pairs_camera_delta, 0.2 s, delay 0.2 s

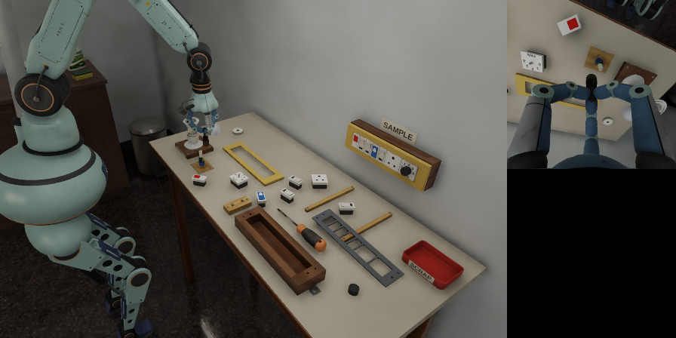R -160 -121 1213, -1 82 57, -40 -53 75, 6, tips 0 -11 131, 11 6 132, -8 5 132. Base. Camera 1529, 0 -82 -57

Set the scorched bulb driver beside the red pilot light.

position x=+29 y=+87 z=-8 rotation rx=-0.4 ry=+0.2 rz=-0.2 grip=-6 thumb thumb_x=+0 thumb_y=+13 thumb_z=-9 index index_x=-17 index_y=-10 index_z=-15 middle middle_x=+17 middle_y=-10 middle_z=-16 | base forward=+0 left=+0 turn_left=+0.0
